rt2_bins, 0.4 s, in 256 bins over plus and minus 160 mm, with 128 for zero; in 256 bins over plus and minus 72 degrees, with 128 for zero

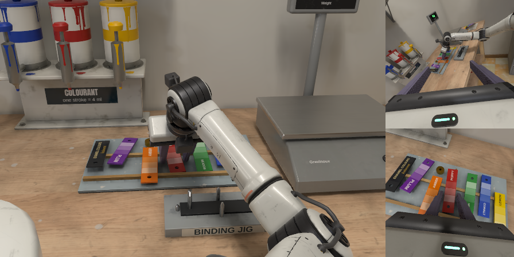R 656 -378 28, 60 -5 -80, -9 -100 -1, 43. L 362 15 279, 39 -84 -38, -91 -29 -30, 128. Camera -45 -192 458, 85 -28 -44, -31 -95 1

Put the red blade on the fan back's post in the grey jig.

0 128 128 128 128 128 128 199 128 128 128 128 128 128 0
